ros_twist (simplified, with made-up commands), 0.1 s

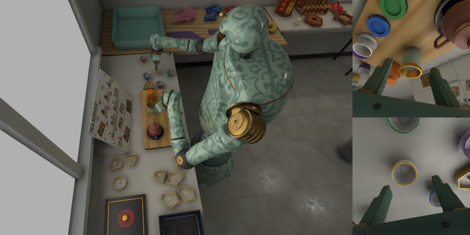R 428 -476 86, 7 1 -100, -2 100 1, 66. L 361 -60 162, 28 -33 -90, 76 65 0, 60. Base. Camera 298 578 1095, -2 -53 -85, -100 -3 4

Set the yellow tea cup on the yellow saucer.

right_twist: {linear: {x: -0.015, y: -0.039, z: -0.077}, angular: {x: -0.01, y: 0.24, z: 0.01}}
right_gripper: {position: 0.066}
left_twist: {linear: {x: 0.059, y: 0.227, z: 0.080}, angular: {x: -0.11, y: -0.06, z: 0.50}}
left_gripper: {position: 0.060}
cmd_vel: {linear: {x: 0.000, y: 0.000}, angular: {z: 0.00}}
